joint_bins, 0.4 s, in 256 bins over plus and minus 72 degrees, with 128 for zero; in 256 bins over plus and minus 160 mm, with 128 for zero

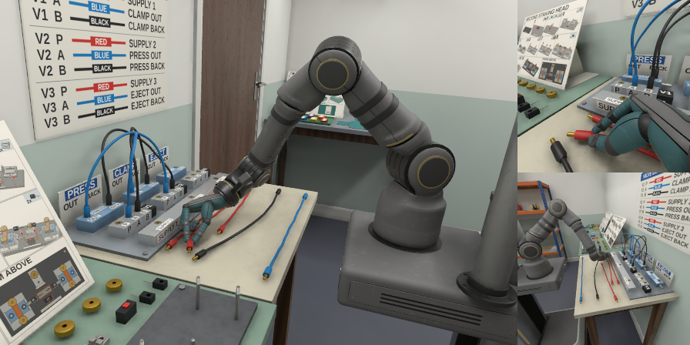R joints -24 41 -29 118 113 63 -86, 488 148 16, -12 73 -68, 98 20 5, 0, tips 14 30 105, 18 44 106, 6 37 61. Torso joints 483. Base. Camera 173 791 402, 25 -92 -31, -96 -29 7

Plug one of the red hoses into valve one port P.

105 106 122 133 119 94 112 0 127 127 129 128 130 129 128 128 126 128 128 128 128
